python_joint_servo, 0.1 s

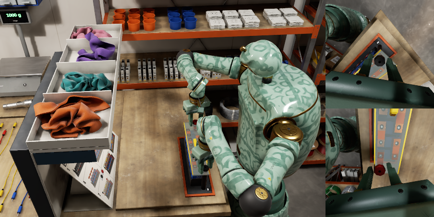R joints 105 23 -82 122 -121 119 133, 362 -52 148, 0 0 -100, 96 27 0, 36. L joints 100 59 -74 134 145 -126 -117, 362 227 151, 0 0 -100, 85 53 0, 36. Torso joints 273. Base. Camera 558 1042 1077, -3 -79 -61, -100 6 -2
right.servo_j([1.831, 0.403, -1.426, 2.126, -2.114, 2.077, 2.327])
right.gripper.move(0.036)
left.servo_j([1.744, 1.028, -1.299, 2.347, 2.536, -2.197, -2.039])
left.gripper.move(0.036)
torso.move(0.273)
base.move(0.000, 0.000, 0.000)

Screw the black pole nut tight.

right.servo_j([1.884, 0.414, -1.480, 2.130, -2.041, 1.988, 1.834])
left.servo_j([1.841, 1.041, -1.410, 2.349, 2.499, -2.109, -1.561])
